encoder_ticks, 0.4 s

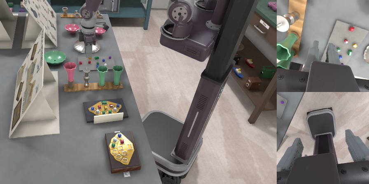R joints -23 7 15 120 0 38 23, 343 -69 334, 0 0 -100, 0 -100 0, 94. L joints 21 36 35 86 -1 22 32, 423 331 139, -1 0 -100, 79 -62 -1, 20. Torso joints 784. Base. Camera -296 1208 906, 32 -68 -66, -84 -52 13
1786,2131,2215,3412,2046,2482,2311,94,2289,2463,2451,3030,2037,2299,2408,20,784,0,0,2048

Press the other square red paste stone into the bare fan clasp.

1786,2131,2215,3413,2048,2482,2310,94,2206,2669,2388,2831,2048,2347,2493,20,784,0,0,2048
